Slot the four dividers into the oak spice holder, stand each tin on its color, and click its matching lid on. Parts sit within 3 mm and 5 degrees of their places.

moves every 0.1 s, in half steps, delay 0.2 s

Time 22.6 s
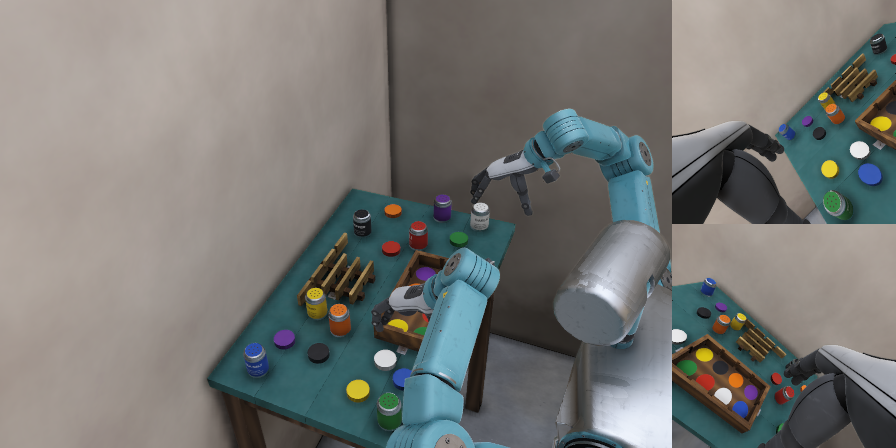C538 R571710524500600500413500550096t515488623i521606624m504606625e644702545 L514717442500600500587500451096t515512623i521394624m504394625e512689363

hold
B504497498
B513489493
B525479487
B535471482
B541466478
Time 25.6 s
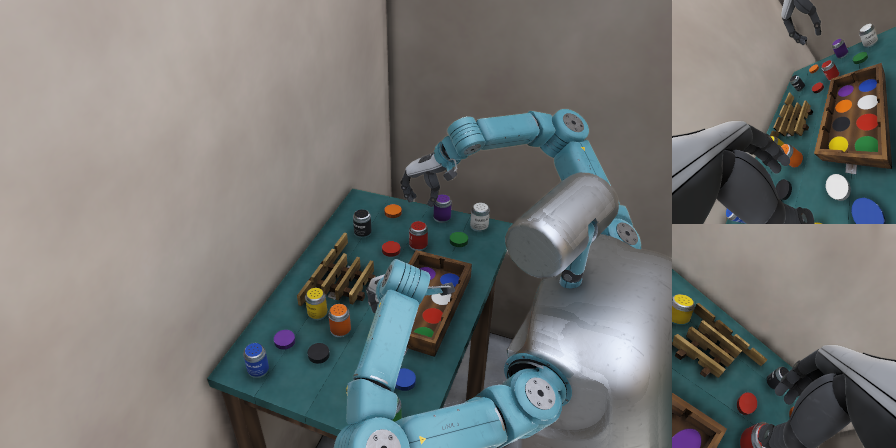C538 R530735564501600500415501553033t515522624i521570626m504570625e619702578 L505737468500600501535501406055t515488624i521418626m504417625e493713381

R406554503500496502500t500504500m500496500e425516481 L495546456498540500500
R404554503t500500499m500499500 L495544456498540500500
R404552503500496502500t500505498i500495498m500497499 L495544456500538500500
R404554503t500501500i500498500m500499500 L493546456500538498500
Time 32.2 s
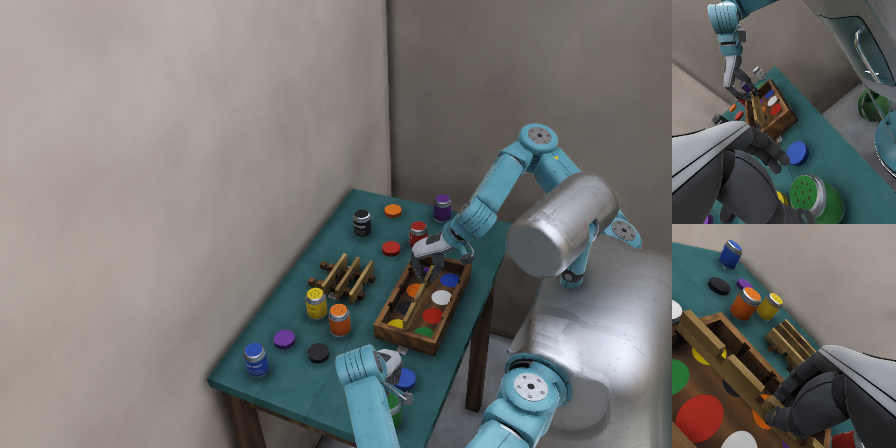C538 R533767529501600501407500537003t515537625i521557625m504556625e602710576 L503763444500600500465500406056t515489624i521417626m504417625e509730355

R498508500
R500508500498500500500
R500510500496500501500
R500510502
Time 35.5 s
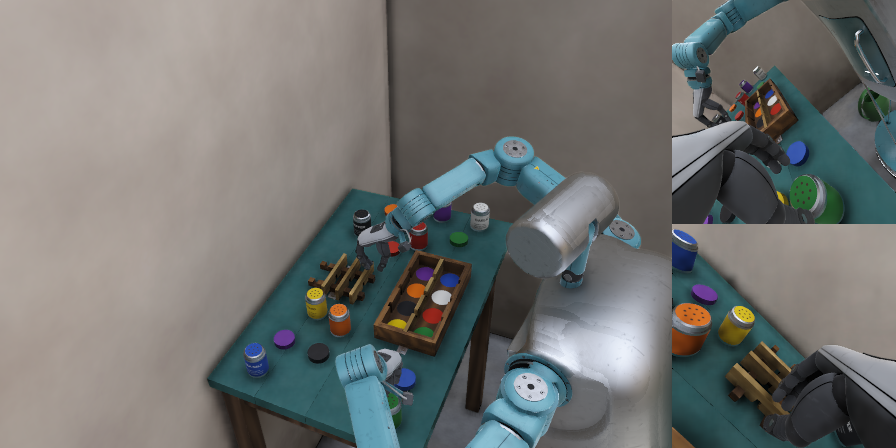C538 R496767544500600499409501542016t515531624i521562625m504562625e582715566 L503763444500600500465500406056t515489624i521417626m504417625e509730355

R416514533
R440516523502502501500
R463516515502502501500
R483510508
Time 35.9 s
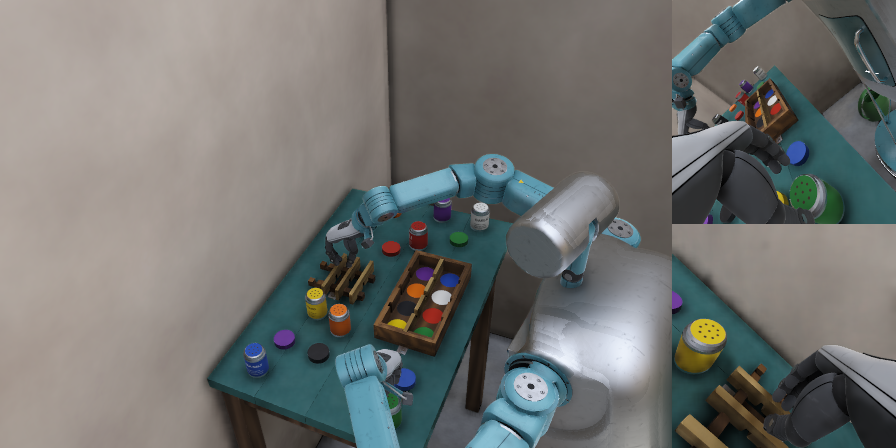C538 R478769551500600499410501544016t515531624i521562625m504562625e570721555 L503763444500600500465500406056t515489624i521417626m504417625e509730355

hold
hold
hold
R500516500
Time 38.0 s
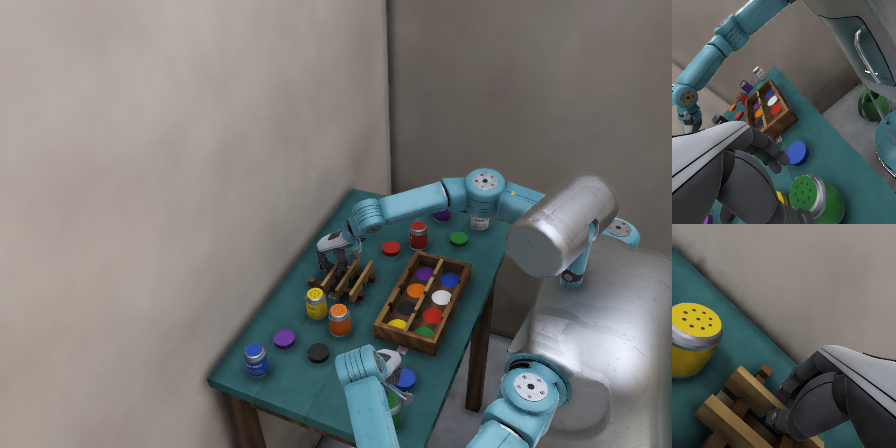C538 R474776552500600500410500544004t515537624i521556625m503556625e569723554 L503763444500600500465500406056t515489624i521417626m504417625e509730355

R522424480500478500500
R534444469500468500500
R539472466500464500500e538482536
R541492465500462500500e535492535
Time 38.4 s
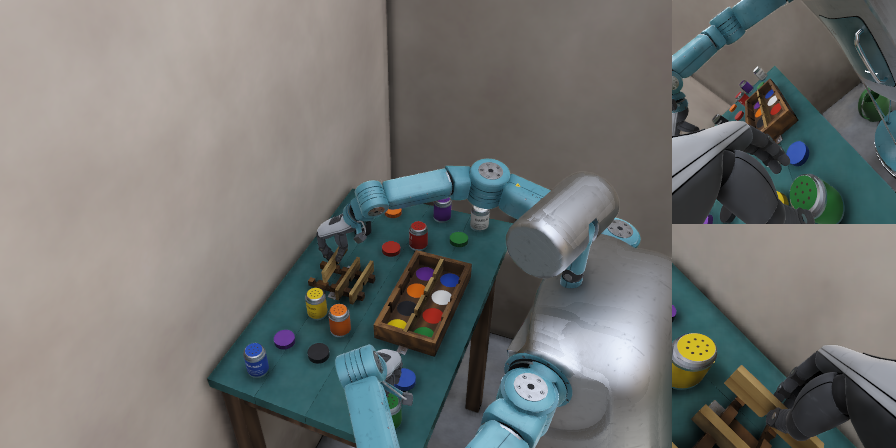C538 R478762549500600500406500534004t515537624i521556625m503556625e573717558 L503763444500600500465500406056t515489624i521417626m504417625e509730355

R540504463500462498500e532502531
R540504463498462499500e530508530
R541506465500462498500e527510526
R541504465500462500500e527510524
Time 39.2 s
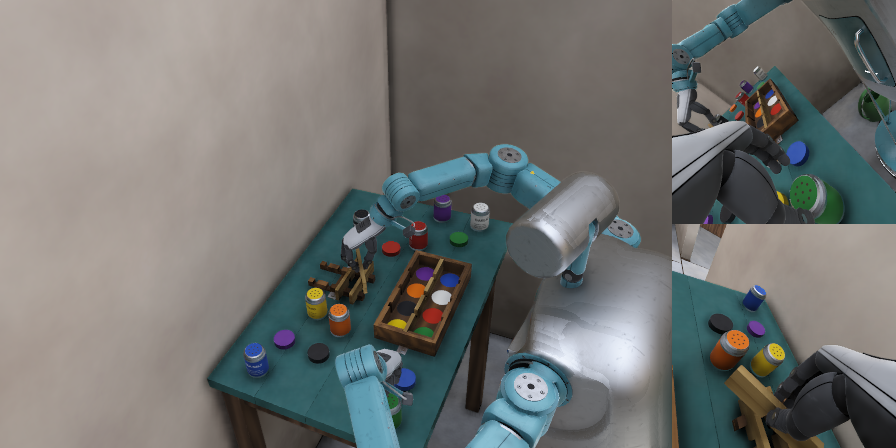C538 R495761534499600501402500480004t515537624i521556625m503556625e585719569 L503763444500600500465500406056t515489624i521417626m504417625e509730355

R540504463500462500500
R540504463500462500500
R540504463500462498500
R541504465500462498500
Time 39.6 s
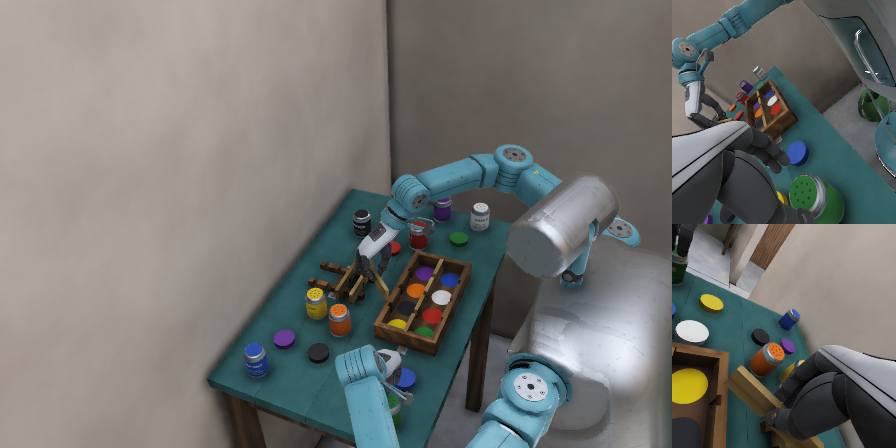C538 R503762527499600500411500454004t515537624i521556625m503556625e588721572 L503763444500600500465500406056t515489624i521417626m504417625e509730355

R540504463500462498500
R540504463500464500500
R540504463500464500500
R539504466500462500500e500508500
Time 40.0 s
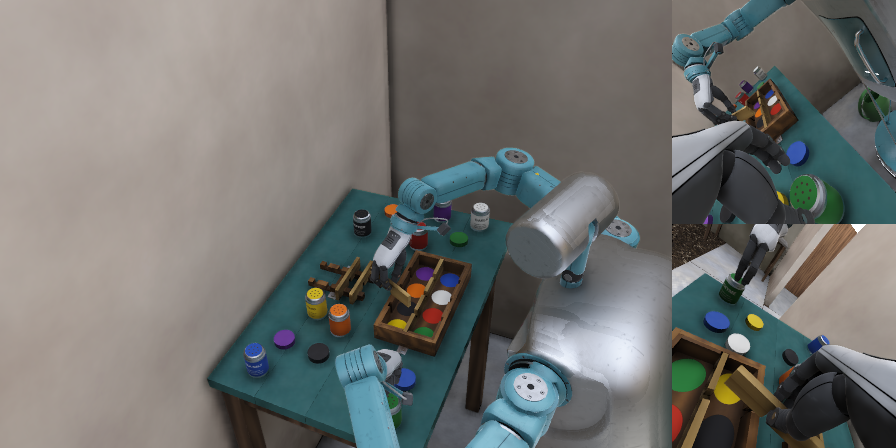C538 R512762519500600500427500432004t515537624i521556625m503556625e589724573 L503763444500600500465500406056t515489624i521417626m504417625e509730355

R537506466500464498500e498508499
R534508469500468498500e495508497
R525512477500476498500
R517512485500484500500
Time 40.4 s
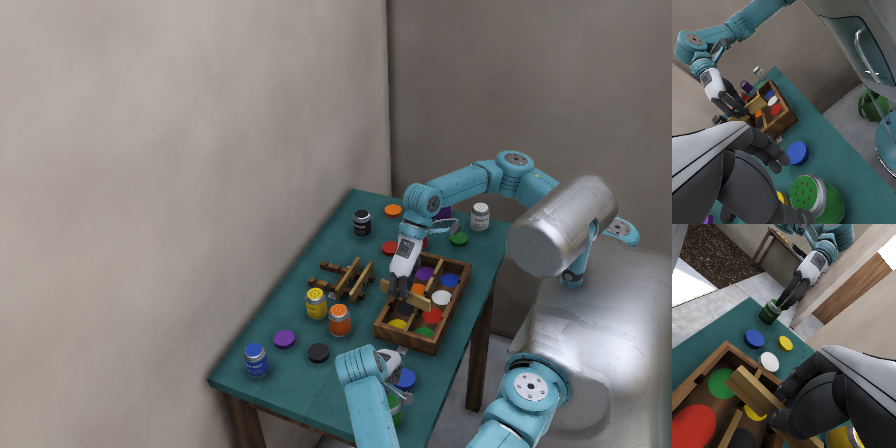C538 R520763512500600500447500415004t515537624i521556625m503556625e589726573 L503763444500600500465500406056t515489624i521417626m504417625e509730355

R508508492
hold
hold
R500502500498500500500
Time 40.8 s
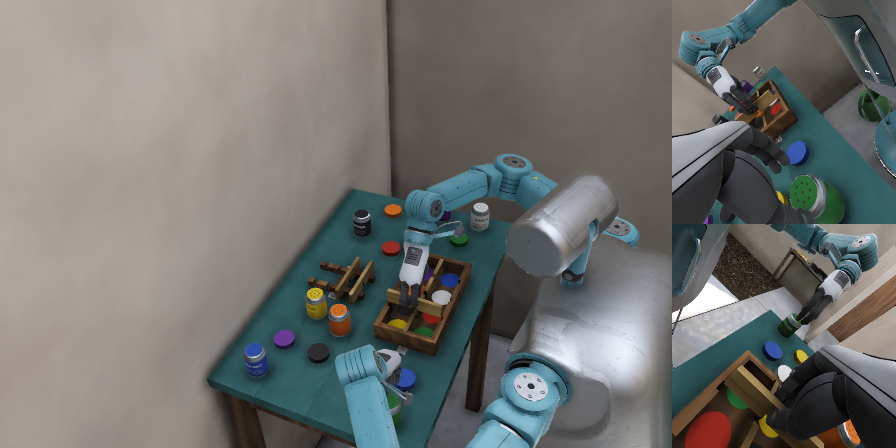C538 R523765509500600500456500410004t515537624i521556625m503556625e589728573 L503763444500600500465500406056t515489624i521417626m504417625e509730355

R502504501499498502500
R502506501499496504500
R502506501500496506500
R502506501500498506500
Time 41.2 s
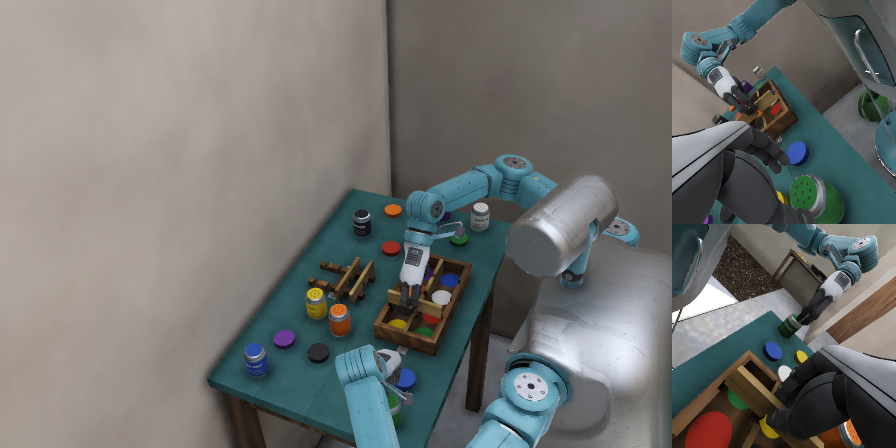C538 R523766509498600500457499410004t515537624i521556625m503556625e589729573 L503763444500600500465500406056t515489624i521417626m504417625e509730355

R502506501500498506500
R500508500t500512496i500491497m501495498
R500508500
R502508500
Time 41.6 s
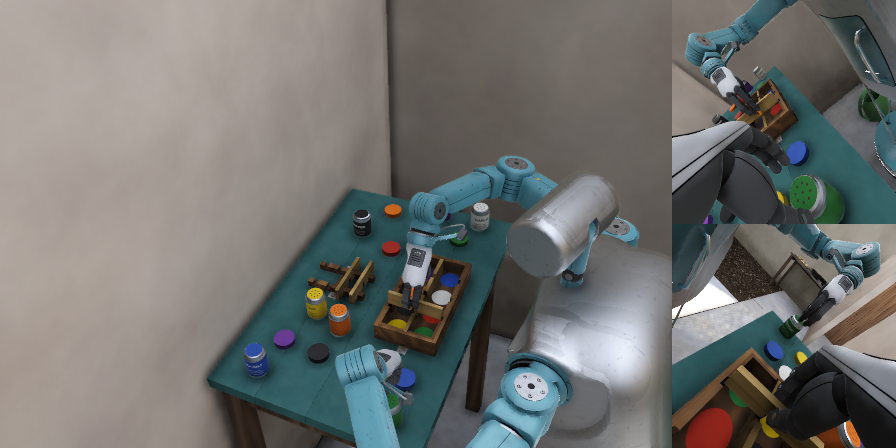C538 R523767510494600499458497409004t515537624i521556625m503556625e591730574 L503763444500600500465500406056t515489624i521417626m504417625e509730355

R504508499
R502508500497500497500
R498508500497500495500
R496508501496500493500
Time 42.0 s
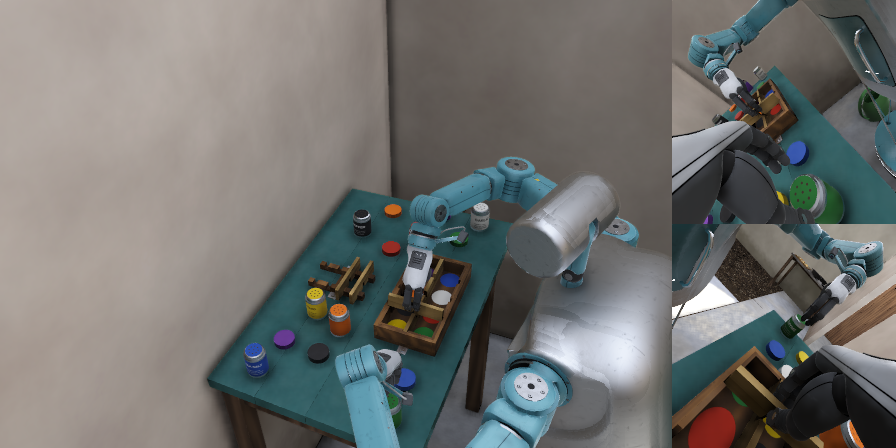C538 R524769509495600498458496409004t515537624i521556625m504556625e591731574 L503763444500600500465500406056t515489624i521417626m504417625e509730355

R496508501
R498506500499500496500
hold
hold
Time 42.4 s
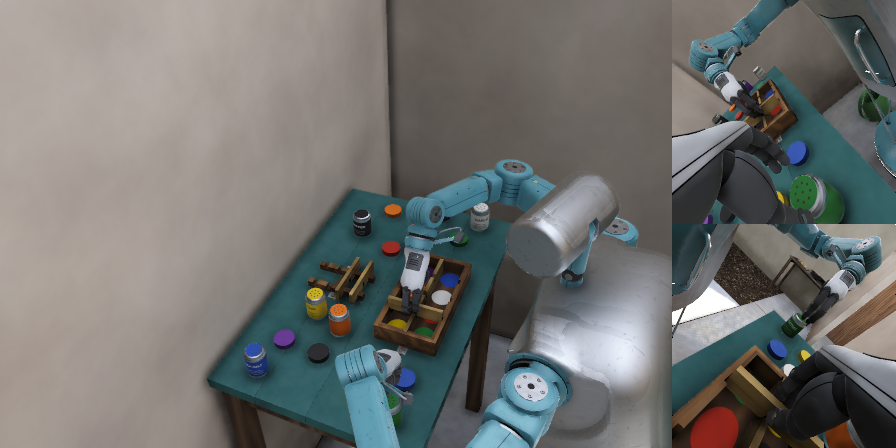C538 R523771510499600497458496409004t515537624i521556625m504556625e590733574 L503763444500600500465500406056t515489624i521417626m504417625e509730355

hold
Rt500506498i499496498m500498499
R500502500t500500499i500499500m500499500
Rt500499500i500501500m500501500
R500500500t500499500i500502500m500502500
R500484500t500499500i500503500m500503500
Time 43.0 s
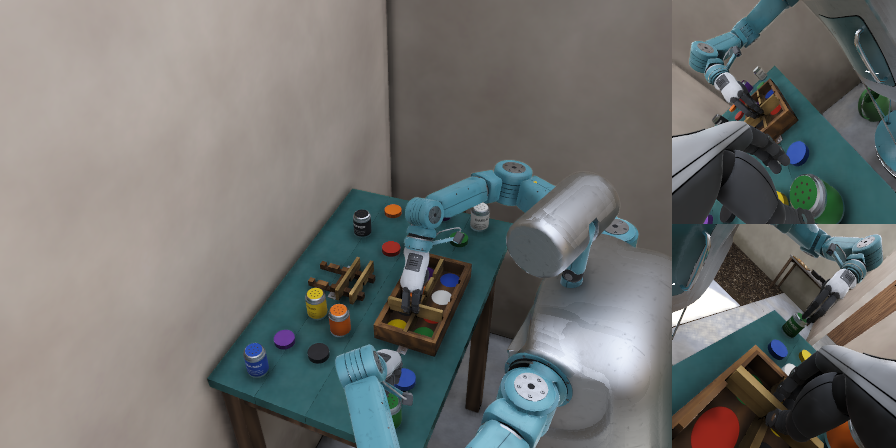C538 R523771509499600497458497409006t515535624i521557626m504557626e590733574 L503763444500600500465500406056t515489624i521417626m504417625e509730355

R500470502t500498500i500503500m500503500
R500466502502500500500t500496500i500504500m500504500
R503470503504500499500t500497500
R503482505507502496500
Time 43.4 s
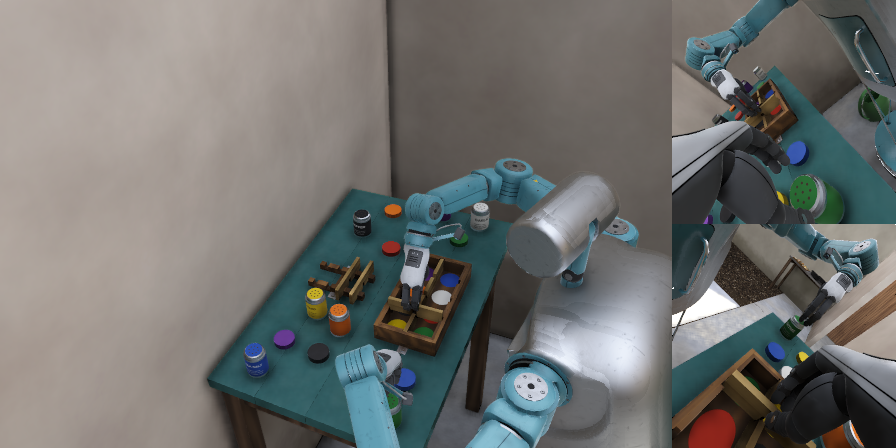C538 R523766510499600497458497409012t515533624i521560626m504560626e589730573 L503763444500600500465500406056t515489624i521417626m504417625e509730355

R504494507509502496500
R504500507509502496500
R506502507509502496500
R505506505509500496500
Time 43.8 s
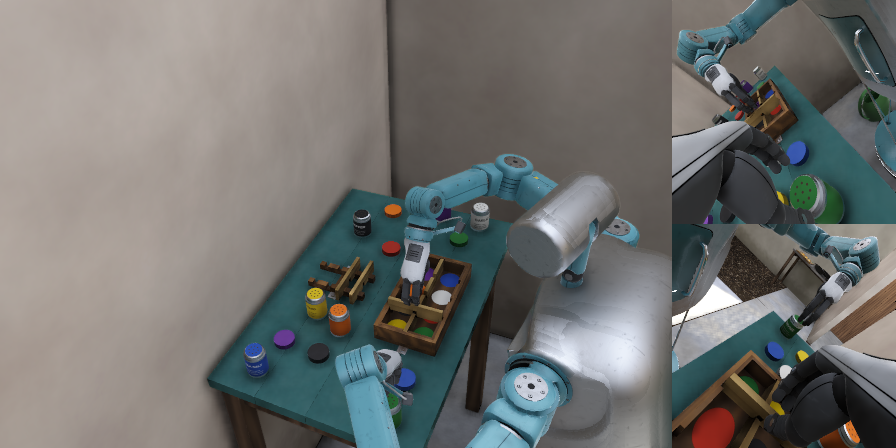C538 R524764511502600503457503410015t515531624i521562625m504562626e589727573 L503763444500600500465500406056t515489624i521417626m504417625e509730355

R503512503508500498500e498490499
R501520504e500496500
R500526502502502500500
R502530501
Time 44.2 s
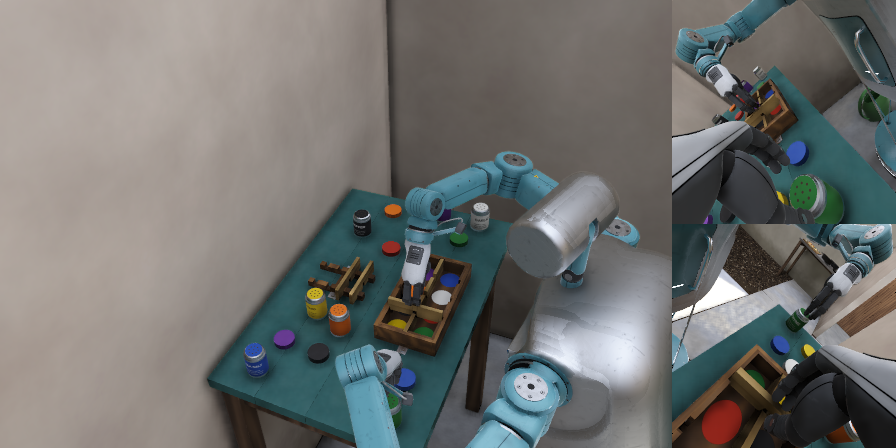C538 R525766512503600508457509410015t515531624i521562625m504562626e588726573 L503764444500600500465500406056t515489624i521417626m504417625e509730355

R500536502
R500534502
R500530500
R502522500m500502500
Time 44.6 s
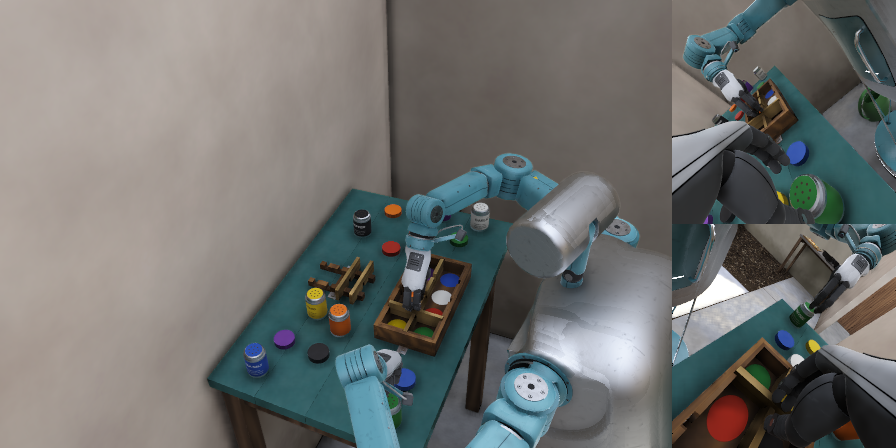C538 R525772512503600508456509411015t515531624i521561625m504561625e589728573 L503763444500600500465500406056t515489624i521417626m504417625e509730355

R502516501i500503501
R503500503
R501480504501502498500i501505502m500502501
R490454511500512498500m500500501
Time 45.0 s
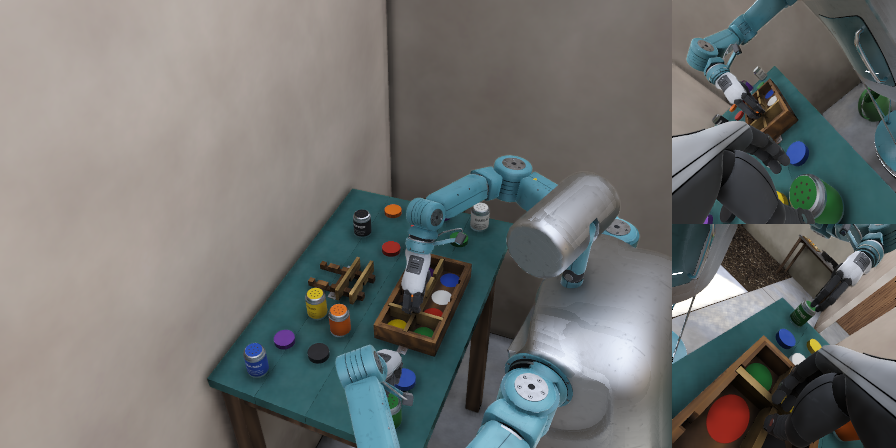C538 R525772512503600508456508411015t515532624i521561625m504563625e589729573 L503763444500600500465500406056t515489624i521417626m504417625e509730355

R480438517498524500500i500501500
R471456526499532502500i500499499m500499500
R466484531499536502500e506476500
R463502534498540500500i500499500e504484501
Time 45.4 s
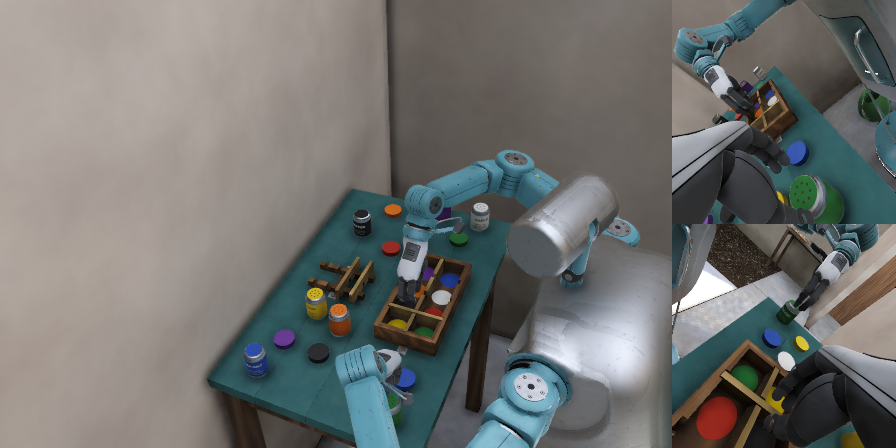C538 R522763516504600506444508418016t515531624i521563626m504563626e589724573 L503763444500600500465500406056t515489624i521417626m504417625e509730355

R463504532498540500500
R463508532499540502500
R463506532500540502500
R463506532500540502500
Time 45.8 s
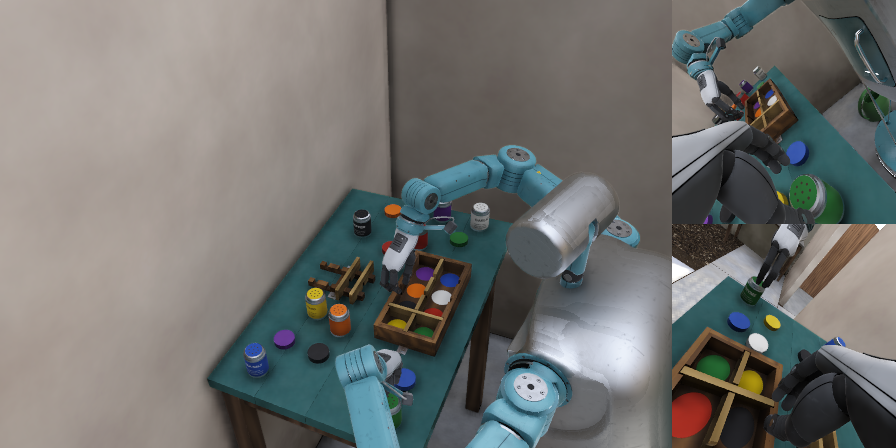C538 R514763522505600504423507437016t515531624i521563626m504563626e590722573 L503763444500600500465500406056t515489624i521417626m504417625e509730355

R463506532499540502500
R465508531499540504500
R465508533501540504500
R465506531500538502500
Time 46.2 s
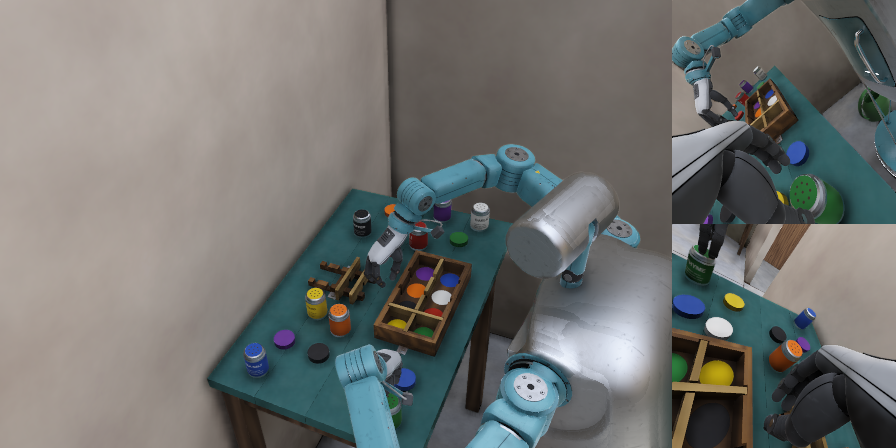C538 R506765529505600502408505462016t515531624i521562626m504563626e589721572 L503763444500600500465500406056t515489624i521417626m504417625e509730355

R463506532499538502500e487488489
R463506532500540502500
R465506531501540504500
R465508531500540502500
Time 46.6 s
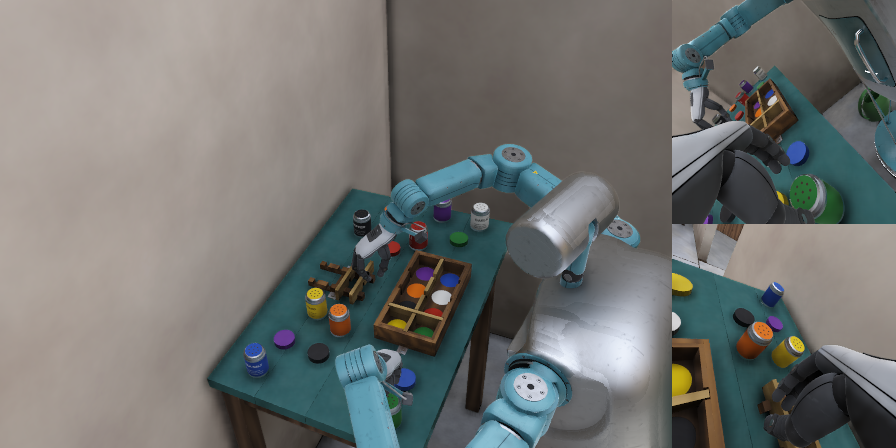C538 R498766535504600500401504489016t515531624i521562626m504563626e586719570 L503763444500600500465500406056t515489624i521417626m504417625e509730355

R465508531500540502500
R465506531501540504500
R464506530501538504500
R466508529500538502500
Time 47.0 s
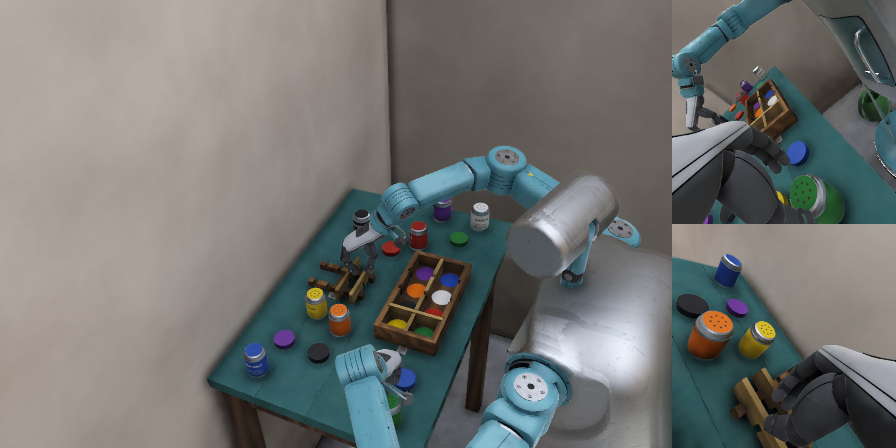C538 R491767542502600500402502518016t515531624i521562626m504563626e581719566 L503763444500600500465500406056t515489624i521417626m504417625e509730355

R467510527502534501500
R476514520502526501500
R485514514500516502500
R494510508500508500500
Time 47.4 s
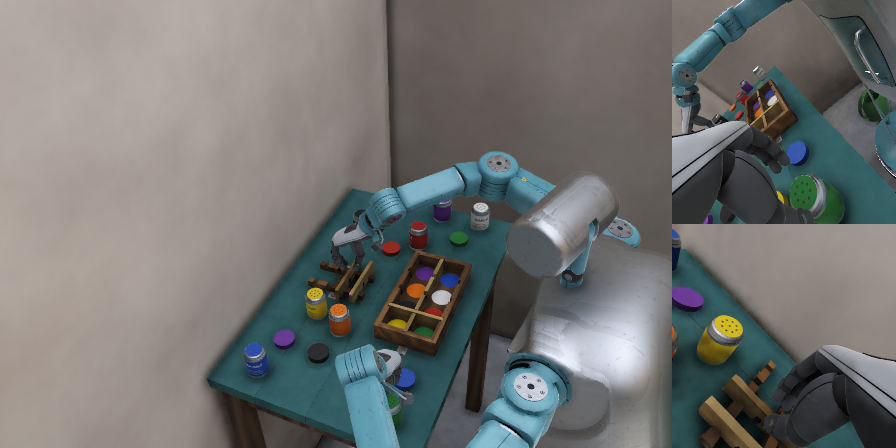C538 R484769547500600500409500541016t515531624i521562626m504563626e576719561 L503763444500600500465500406056t515489624i521417626m504417625e509730355

hold
hold
hold
hold
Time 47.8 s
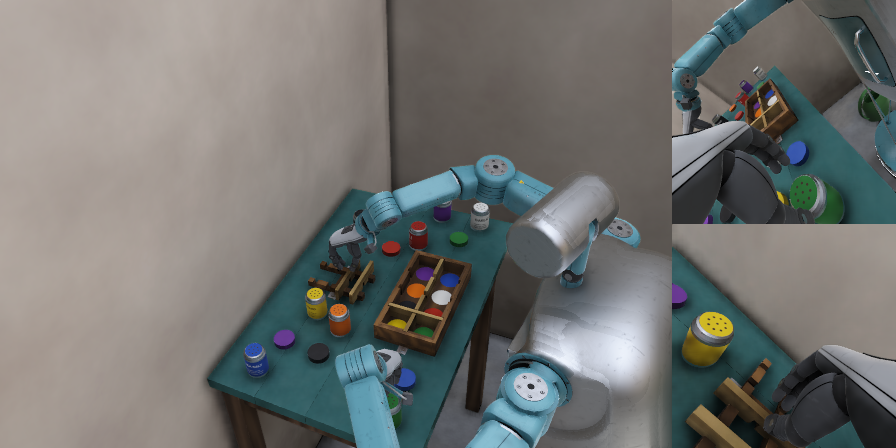C538 R483771548500600500410500544016t515531624i521562626m504563626e575720560 L503763444500600500465500406056t515489624i521417626m504417625e509730355

R500516498
R500530498t500503500i500496500m500497500e500506500
R500538498t500505500i500494500m500494500
R500532500i500494500
R502522500t500505500i500494500m500494500
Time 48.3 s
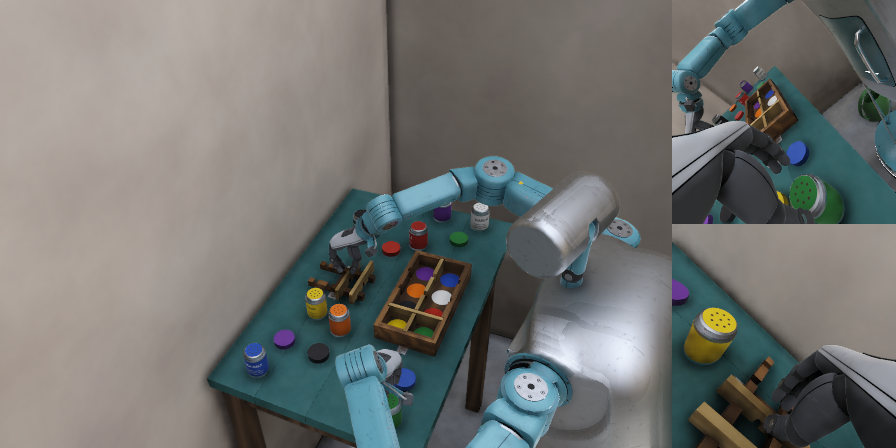C538 R483775548500600500410500544013t515533624i521561626m504561626e575721560 L503763444500600500465500406056t515489624i521417626m504417625e509730355

Rt500501500i500494500m500494500
R500502500t500502499i500497499m500499499
Rt501508497i499495497m500499498
Rt502514495i499493496m500498497
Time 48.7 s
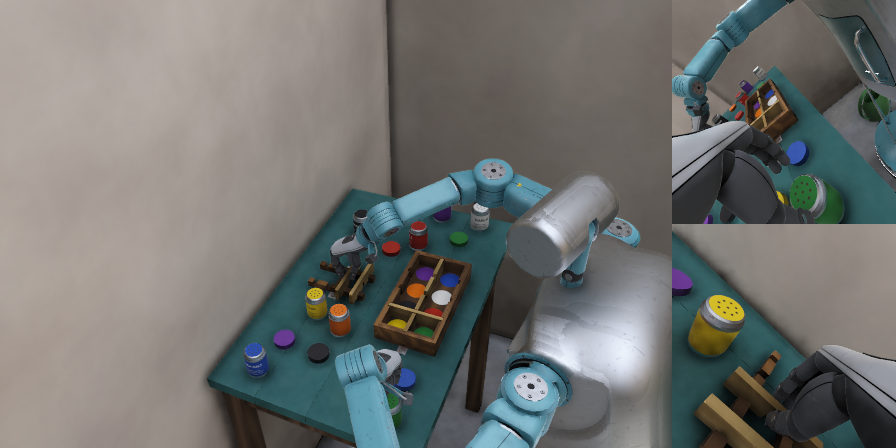C538 R483778548500600500410500544006t515534625i522555627m504555626e575723561 L503763444500600500465500406056t515489624i521417626m504417625e509730355

Rt502515495i499492496m500496498
Rt501513496
hold
hold
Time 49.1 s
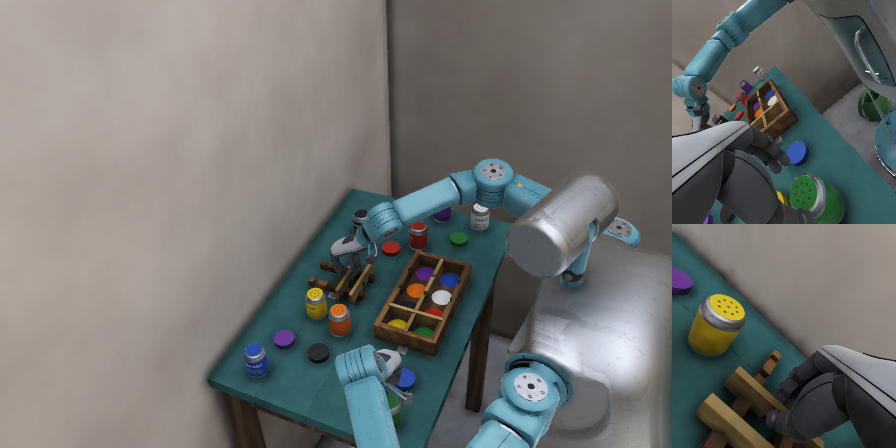C538 R483778548500600500410500544004t515537624i521555625m504556625e575723561 L503763444500600500465500406056t515489624i521417626m504417625e509730355

R500496500
R500482500
R502462500
R509440496500492502500
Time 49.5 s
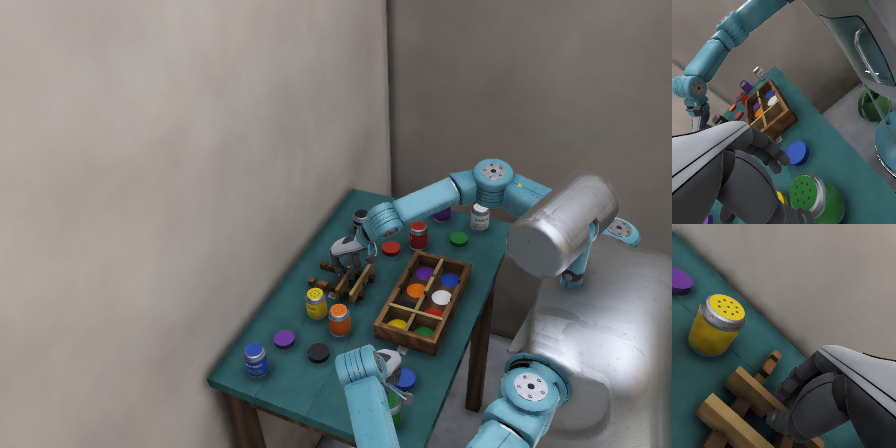C538 R483778548500600500410500544004t515537624i521555625m504556625e575722561 L503763444500600500465500406056t515489624i521417626m504417625e509730355

R518430491500482500500
R530448486500472500500
R538478480500464500500
R542496477500460500500e541496533
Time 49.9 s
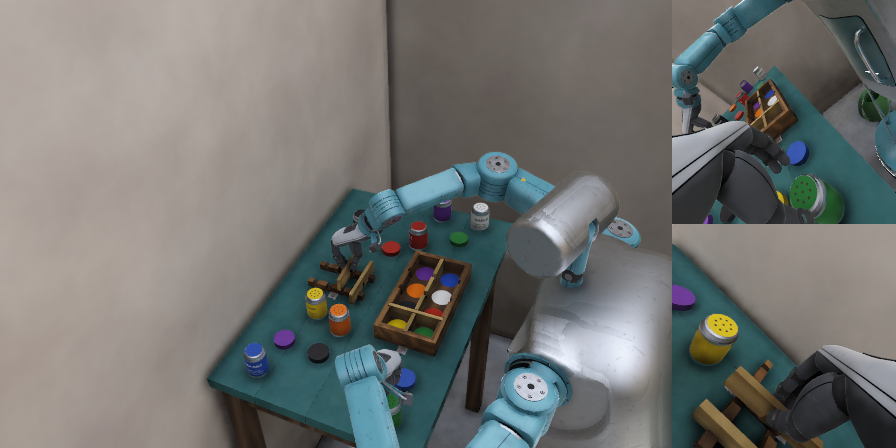C538 R485767547500600500408500539004t515537624i521556625m504556625e577718562 L503763444500600500465500406056t515489624i521417626m504417625e509730355

R542498479500458500500
R542498479500460498500
R542500479498460499500
R542500477498460499500
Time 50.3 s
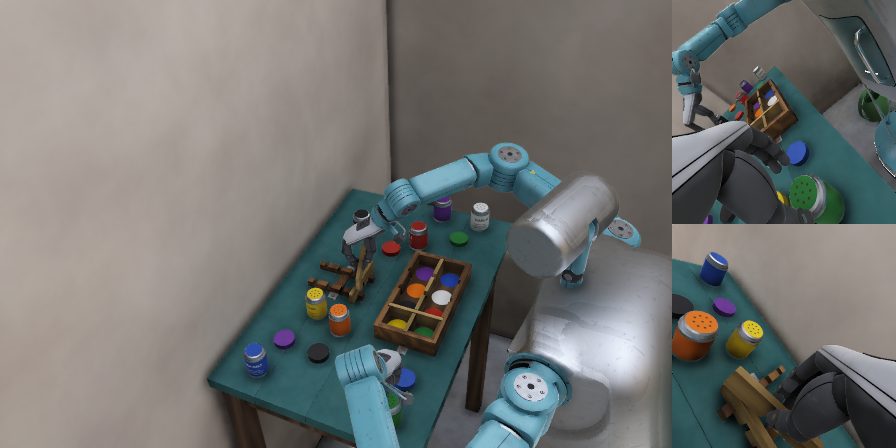C538 R495764542499600501400499509004t515537624i521555625m504556625e587718570 L503763444500600500465500406056t515489624i521417626m504417625e509730355

R542498479500460500500
R542498477500460500500
R542500479500460500500
R540500480500460500500
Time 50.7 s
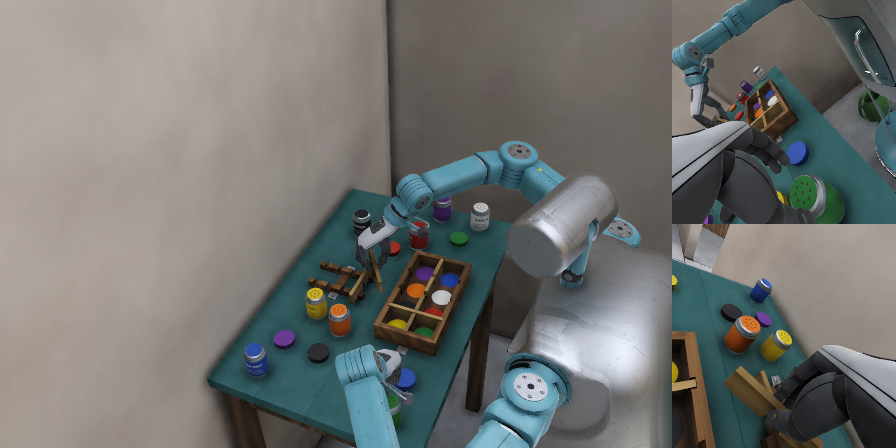C538 R503764538500600501402500480004t515537624i521555625m504556625e593720575 L503763444500600500465500406056t515489624i521417626m504417625e509730355

R540500480500458498500e521508511
R542498477500458498500
R542498479500460500500
R542500479500460500500
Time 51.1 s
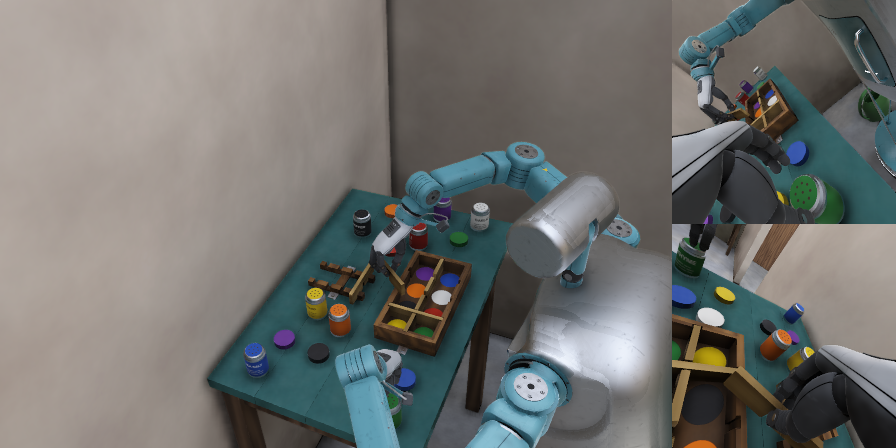C538 R512764534500600500412500452004t515537624i521555625m504556625e598722577 L503763444500600500465500406056t515489624i521417626m504417625e509730355

R542500479500460498500
R542498477500460498500
R542498477500460500500
R538500480500462500500
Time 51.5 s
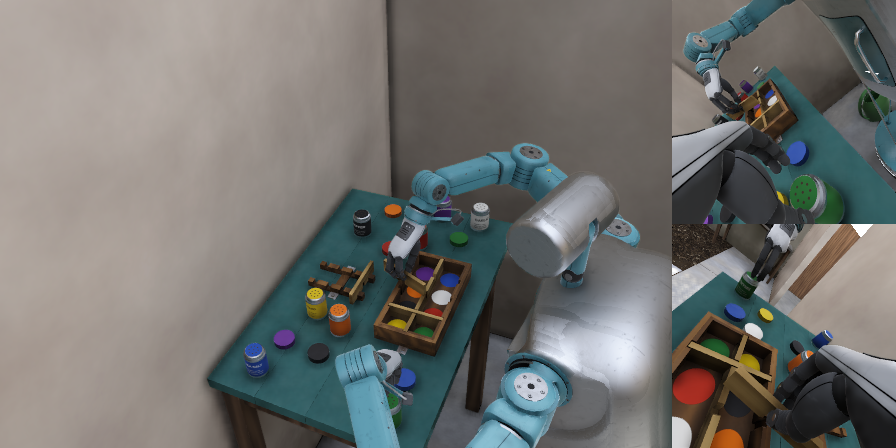C538 R521764529500600500430500429004t515537624i521555625m504556625e600726579 L503763444500600500465500406056t515489624i521417626m504417625e509730355

R537502483500464498500
R527508485500474498500e502504501
R517512492500484500500
R507508496500492500500
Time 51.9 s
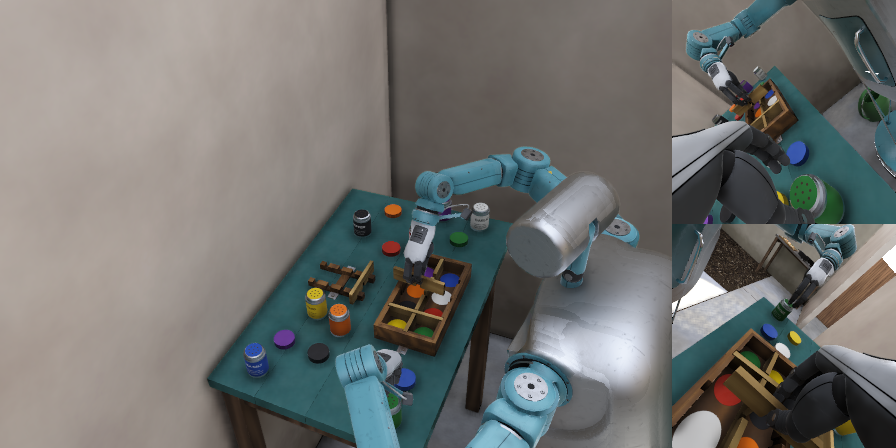C538 R528764526500600500449500414004t515537624i521555625m504556625e601728579 L503763444500600500465500406056t515489624i521417626m504417625e509730355

hold
hold
hold
R502504500500500502500
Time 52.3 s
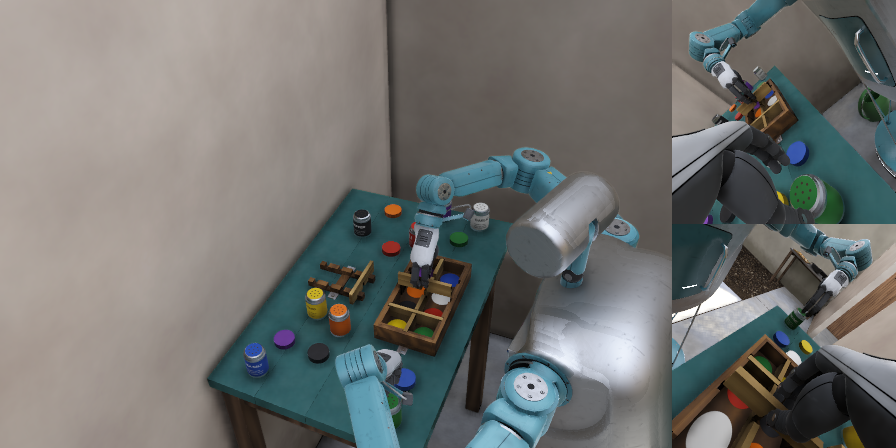C538 R531765524500600500456500410004t515537624i521555625m504556625e601728579 L503763444500600500465500406056t515489624i521417626m504417625e509730355

R502506500501500504500
R502506500503500505500
R502504500503502505500
R502504500503502505500
